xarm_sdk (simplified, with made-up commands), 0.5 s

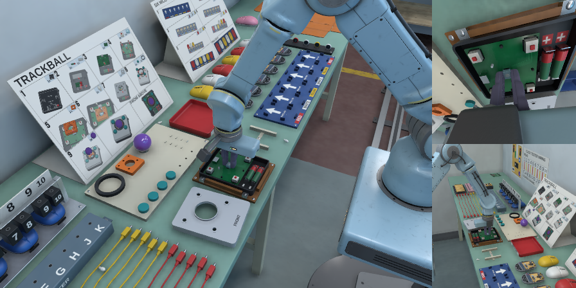R 498 120 35, 0 -1 -100, -100 0 0, 11. Camera 218 754 680, 34 -68 -65, -90 -44 0
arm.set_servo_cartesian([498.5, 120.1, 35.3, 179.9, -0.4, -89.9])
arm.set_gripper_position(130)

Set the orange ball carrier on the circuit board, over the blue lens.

arm.set_servo_cartesian([498.9, 120.4, 35.3, 180.0, -0.4, -89.9])
arm.set_gripper_position(307)
